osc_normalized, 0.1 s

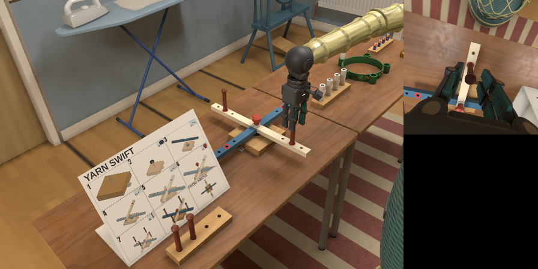R 533 -305 160, 1 1 -100, 35 94 1, 40. Base. Camera 238 751 959, 42 -67 -61, -88 -48 -9

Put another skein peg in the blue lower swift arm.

[0.002, 0.002, 0.067, 0.000, 0.000, 0.000, 0.29, 0.000, 0.000, 0.000]
